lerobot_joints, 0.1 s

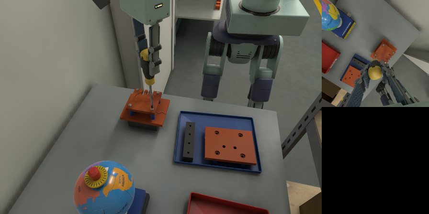R joints 43 34 9 78 -6 68 10, 485 -342 272, 1 -1 -100, -69 -73 0, 31. Torso joints 396. Base. Camera 902 -241 589, -65 -12 -75, -14 99 -3
{"j1.pos": 43.0, "j2.pos": 34.2, "j3.pos": 9.3, "j4.pos": 78.0, "j5.pos": -5.7, "j6.pos": 67.8, "j7.pos": 10.2, "grip.pos": 22, "t1.pos": 396.3, "forward.pos": 0.0, "left.pos": 0.0, "turn_left.pos": 0.0}

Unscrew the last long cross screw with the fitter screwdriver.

{"j1.pos": 38.7, "j2.pos": 34.2, "j3.pos": 2.8, "j4.pos": 77.6, "j5.pos": -2.0, "j6.pos": 67.8, "j7.pos": 35.3, "grip.pos": 16, "t1.pos": 396.3, "forward.pos": -0.1, "left.pos": 0.0, "turn_left.pos": 0.0}
